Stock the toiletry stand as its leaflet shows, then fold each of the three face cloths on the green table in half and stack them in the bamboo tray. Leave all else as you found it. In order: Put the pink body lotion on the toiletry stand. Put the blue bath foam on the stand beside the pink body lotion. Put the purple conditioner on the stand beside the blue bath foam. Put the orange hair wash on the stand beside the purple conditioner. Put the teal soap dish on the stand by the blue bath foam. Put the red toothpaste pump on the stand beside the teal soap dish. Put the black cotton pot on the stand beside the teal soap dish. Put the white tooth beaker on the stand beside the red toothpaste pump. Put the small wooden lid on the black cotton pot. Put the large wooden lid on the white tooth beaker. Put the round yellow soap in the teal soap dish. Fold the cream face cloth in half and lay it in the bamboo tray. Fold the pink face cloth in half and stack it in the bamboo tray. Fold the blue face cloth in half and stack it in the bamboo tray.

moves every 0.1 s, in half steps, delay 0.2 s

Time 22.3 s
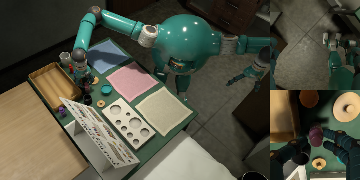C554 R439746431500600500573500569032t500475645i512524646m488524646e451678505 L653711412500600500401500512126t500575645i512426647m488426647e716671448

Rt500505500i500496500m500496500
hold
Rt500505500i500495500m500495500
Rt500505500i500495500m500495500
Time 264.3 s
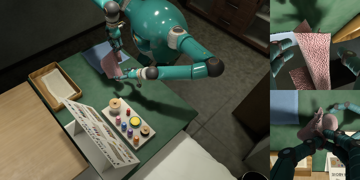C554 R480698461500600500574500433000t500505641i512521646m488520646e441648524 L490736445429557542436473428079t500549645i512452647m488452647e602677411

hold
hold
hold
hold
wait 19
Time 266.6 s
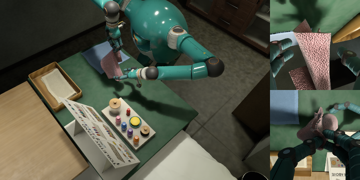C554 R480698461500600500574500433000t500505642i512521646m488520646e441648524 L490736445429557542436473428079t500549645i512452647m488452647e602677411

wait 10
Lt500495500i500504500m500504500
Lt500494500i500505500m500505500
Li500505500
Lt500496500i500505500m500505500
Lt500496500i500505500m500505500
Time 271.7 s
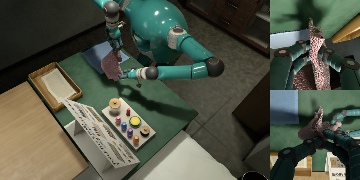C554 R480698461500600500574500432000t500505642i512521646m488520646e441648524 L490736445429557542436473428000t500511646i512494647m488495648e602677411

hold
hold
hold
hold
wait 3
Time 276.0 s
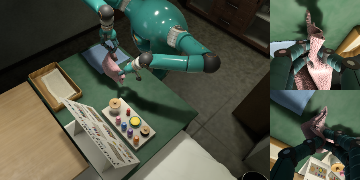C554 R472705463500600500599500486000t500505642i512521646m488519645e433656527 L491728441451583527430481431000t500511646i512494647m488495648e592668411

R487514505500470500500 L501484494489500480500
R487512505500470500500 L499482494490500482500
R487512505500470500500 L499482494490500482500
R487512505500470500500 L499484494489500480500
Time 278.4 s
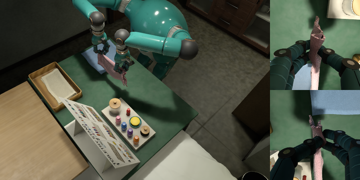C554 R461716467500600500573500569000t500505641i512521646m488519645e424667532 L492715435500600500425500434000t500510646i512494647m488495648e565654415

hold
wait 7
R492500500498498500500 L492500500498500500500
R484498500497498503500 L484500500497500503500
R473498500497500505500 L475500499497500505500
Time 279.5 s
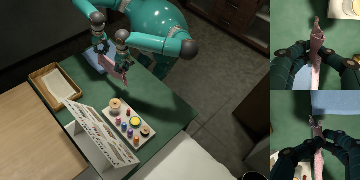C554 R460716467500600500573500569000t500505641i512521646m488519645e423667532 L492716435500600500425500434000t500510646i512494647m488495648e564653415

R469500499497500505500 L469498499497500505500
R463500498495500505500 L460498497495500505500
R454500498494500508500e491496523 L454498496494500508500
R449498499492500508500 L448500497492500508500
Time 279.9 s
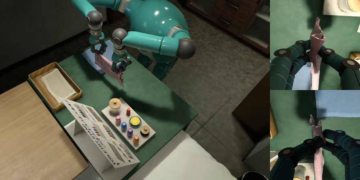C554 R455716466497600497572504569000t500505641i512521646m488519645e422668535 L486715435497600497425496434000t500510646i512494647m488495648e559653416

R442498499492500508500 L444498498492500510500
R436498498490500510500 L436498496490500510500
R430498498491500512500 L429498496488500511500
R424498499489500513500 L423500497489500513500e448494522
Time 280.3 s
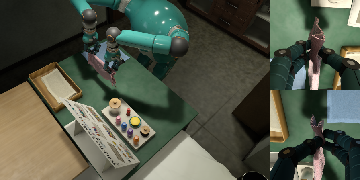C554 R443716466491599491572512568000t500505642i512521646m488519645e419668541 L475715434491599492426488434000t500510646i512494647m488495648e551652418

R420498498489500513500 L421498495489498513500
R420498498489500513500m500488496 L421498495489498513500
R421500495489500513500 L421498495489500513500i500517491
R421500493487500513500 L420498492487500515500
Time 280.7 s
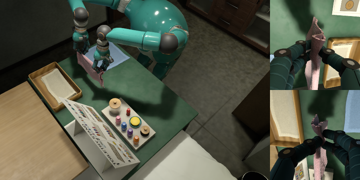C554 R426715465482597483570524567000t500505642i512521646m488519645e416669547 L458715434483597484428476435000t500510646i512494647m488495648e539652423

R420500492487500513500 L420498490487500515500
R420500490487500513500 L421500487487500515500
R421502485489500513500 L423502485487500513500
R422502481487500515500m500488496e496506511 L422504481487500513500
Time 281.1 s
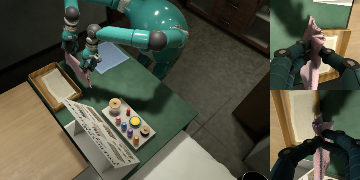C554 R409715463474593474567537564000t500505642i512521646m488518645e414672552 L440715432473593476431464438000t500511646i512495647m488495648e527655429

R423504479487500515500 L423504477487500515500
R425504478487500513500 L424504474487500515500
R427508476487500513500 L426504474487500515500
R431508475487500515500 L430508473487500515500
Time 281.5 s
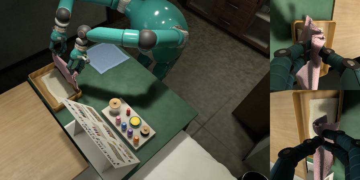C554 R392716459465587466563549560000t500505642i512521645m488518645e414674553 L423715428464588468435452441000t500511646i512495647m488495648e517660435

R437512475489500515500 L437512473487500513500
R445512476489500513500 L445512474487500513500
R452514478488500511500 L451512474489500513500
R460514478490500510500 L460514476490500510500
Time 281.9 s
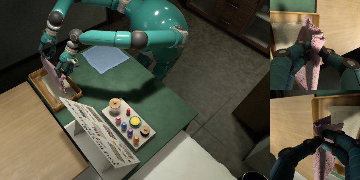C554 R378718453457580459558559556000t500505642i512521645m488518645e413678551 L409717423456581460440441446000t500511646i512495647m488495648e508667441

R468518478492500510500 L468518477490500510500
R475518481492500508500 L475516479492500510500
R482516486494500508500m500488496 L481516482494500508500
R485512489495500505500 L486512485495500505500
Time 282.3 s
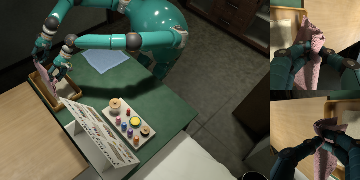C554 R370721448452574454553567552000t500505642i512521645m488518645e413682549 L400720418450574455445433450000t500511646i512495647m488495648e504673444

R490508490497500503500i500486496 L490510490497500503500
R495506495497500503500 L495506495497500503500
hold
hold
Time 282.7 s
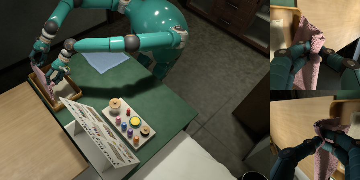C554 R367723446449571451551570549000t500504642i512520645m488518645e413684548 L397723415448571453447430452000t500511646i512495647m488495648e502676445

hold
Rt500514491
hold
hold
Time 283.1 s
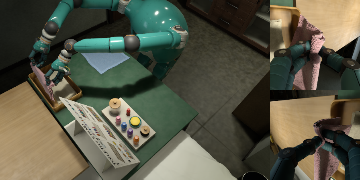C554 R367723446449570451551571549000t500504642i512520646m488518645e412684548 L397723415447571452448429453000t500511646i512495647m488495648e503676445

hold
hold
hold
hold
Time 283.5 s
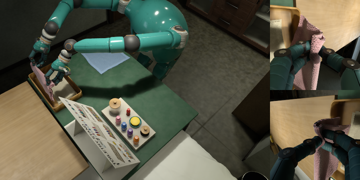C554 R367723446449570451551571549000t500504642i512520646m488518645e412684548 L397723415447571452448429453000t500511646i512495647m488495648e503676445

hold
hold
hold
hold
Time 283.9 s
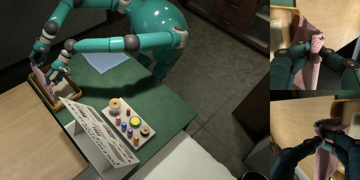C554 R367723446449570451551571549000t500504642i512520646m488518645e412684548 L397723415448571452448429453000t500511646i512495647m488495648e503676445

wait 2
R497502495 L500506498
R494506491 L500514498
R491512488 L500522500
R489514488 L500524500
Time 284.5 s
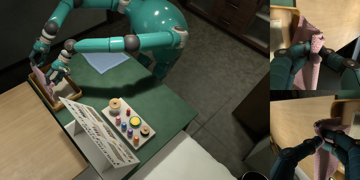C554 R366724445449570451551571549000t500504642i512520646m488518645e413685547 L397724415448571452448429453000t500511646i512495647m488495648e502677444

R491516488 L502526500
R495518489 L502526502
R499522496 L503526503e500502500
R502522502e498504500 L503524505
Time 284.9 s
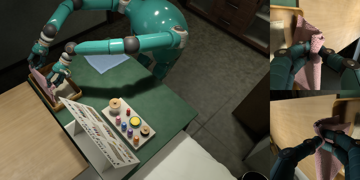C554 R364727442449571451551571549000t500504642i512520646m488518645e413687544 L397729415448571452448429453000t500511646i512495647m488495648e502679444

R508520506e497498507 L506524507
R512512509 L508524506
R513512513 L510522506
R513514513 L510520508
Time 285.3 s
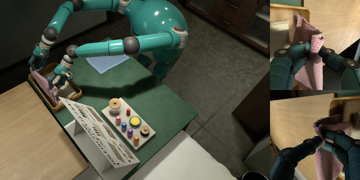C554 R366731443449570451551571549000t500504642i512520646m488518645e413687545 L398734416448570452448429453000t500511646i512495647m488495648e503679443

R510510510 L508514508
R508508506 L506512507
R505504503 L503506503
R502502502
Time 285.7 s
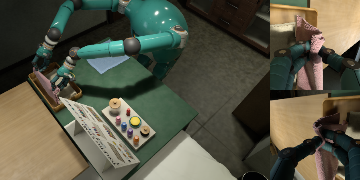C554 R368734445449570451551571549000t500504642i512520646m488518645e412688548 L400738418448571452448429453000t500511646i512495647m488495648e504678442

hold
hold
hold
hold
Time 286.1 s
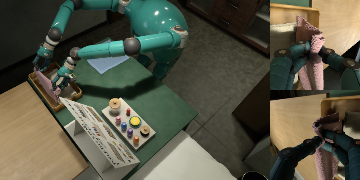C554 R368734446449570451551571549000t500504642i512520646m488518645e412688548 L401739418448571452448429453000t500511646i512495647m488495648e504678442

hold
hold
hold
hold
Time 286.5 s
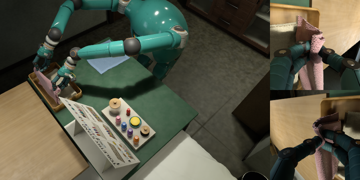C554 R368734446449571451551571549000t500504642i512520645m488518645e412688548 L401739418448571452448429453000t500511646i512495647m488495648e504678442

R502492502502502500500 L500492502
R505484505 L502480502502500500500
R508472508502500498500 L503466503503500497500
R509468514503500495500 L505456503503500495500
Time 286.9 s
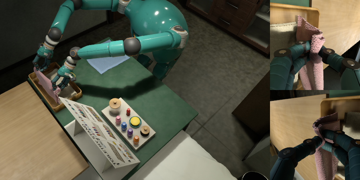C554 R369732446449571452551570549000t500504642i512520645m488518645e412687548 L401737418448571453448430452000t500511646i512495647m488495648e504677442

R512462516505500495500 L505450505503500495500
R514462515505500495500 L506450507505500495500
R518462514506498492500 L510454510507500494500
R520462516510500490500 L515454513508500492500
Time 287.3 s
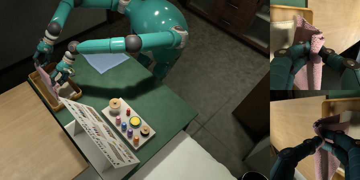C554 R371725449451574454554567551000t500504642i512520646m488518645e412683551 L402727419450574455445433450000t500511646i512495647m488495648e505673442

R523460519512500489500 L522454517511500487500
R527462520513500487500 L527456520513500485500
R532470522515500484500 L532460523515500484500
R535478519515500484500 L536470523515500484500
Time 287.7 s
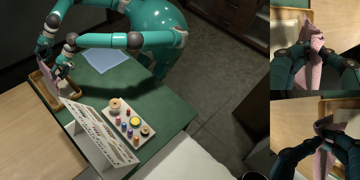C554 R376717453458581460559558556000t500504642i512520646m488518645e413678551 L406718423457581461440442446000t500511646i512495647m488495648e507668443

R538490516513500485500i500486495 L539478518515500484500
R542494515512500483500 L543486517513500485500
R551500515512498483500 L550490513513500485500
R557500516512498483500 L558490511513500487500
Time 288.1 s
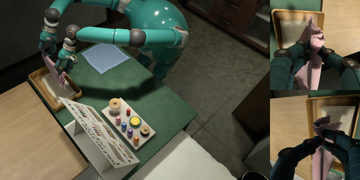C554 R385714457468589468565545561000t500505642i512520646m488518645e414675549 L415713427466589470434455440000t500510646i512495647m488495648e510664441

R563500514512500483500e505486497 L564492510513500487500
R566498512512500483500 L567494507513500485500
R566498512511498483500 L567496507513500485500
R566500510508498482500 L567496505513500487500
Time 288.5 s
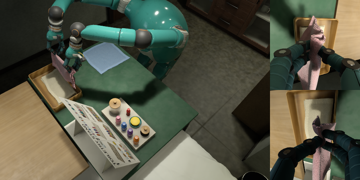C554 R398714461479595476569531565000t500505642i512520646m488518645e415672548 L429711430476594478430467437000t500510646i512495647m488495648e517659435

R563500506506498482500 L565494506513500487500
R564500502506498482500m500487495 L561492507511500487500
R560500501502500483500 L555492506509500488500
R555500498498500482500 L546490506510500490500e526486490
